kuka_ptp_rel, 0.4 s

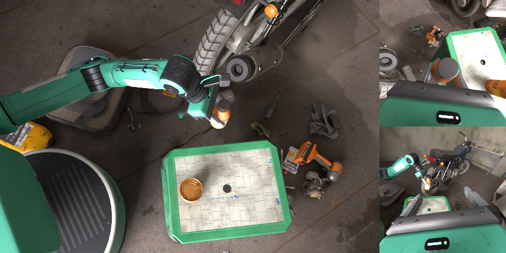R joints 65 60 -4 100 -76 81 -33, 556 -397 831, 65 72 -25, 75 -55 38, 110. L joints 78 4 -44 78 56 -92 10, 718 -72 610, 42 -45 -79, -73 -68 1, 50. Torso joints 57. Camera 485 -270 1362, 17 27 -95, 86 -51 1

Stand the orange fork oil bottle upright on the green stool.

R: PTP_REL {A1 0.09, A2 -0.03, A3 -0.08, A4 0.02, A5 -0.04, A6 0.01, A7 0.05}
L: PTP_REL {A1 5.19, A2 -11.18, A3 -2.21, A4 -14.16, A5 -3.09, A6 4.42, A7 0.04}
L: GRIP(43.1)
